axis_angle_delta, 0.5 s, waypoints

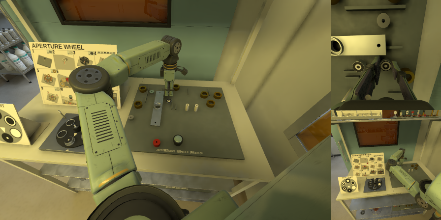R 725 -336 832, 0 0 -100, 82 -57 0, 28. Base. Camera 226 -38 1310, 59 -32 -74, -48 -88 0

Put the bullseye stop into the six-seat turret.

position: -0.3 1.5 7.4; gripper: 1.9
base: 0.0 0.0 0.0
